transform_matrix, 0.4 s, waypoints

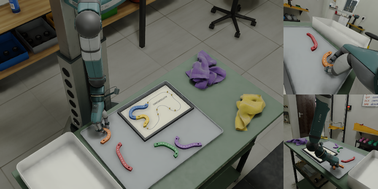R 373 -293 21, 38 8 -92, 28 -96 3, 4, tips 15 33 124, 16 59 125, 6 44 72. Camera 1116 -916 1379, -42 50 -76, 75 66 1
matrix: 0.882 0.279 0.380 0.373 0.267 -0.960 0.084 -0.293 0.388 0.027 -0.921 0.021; gripper: 0.004; thumb: 0.015 0.033 0.124; index: 0.016 0.059 0.125; middle: 0.006 0.044 0.072

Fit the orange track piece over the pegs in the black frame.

matrix: 0.882 0.284 0.377 0.374 0.273 -0.958 0.085 -0.292 0.385 0.028 -0.922 0.021; gripper: 0.001; thumb: 0.015 0.037 0.123; index: 0.016 0.055 0.124; middle: 0.006 0.044 0.069
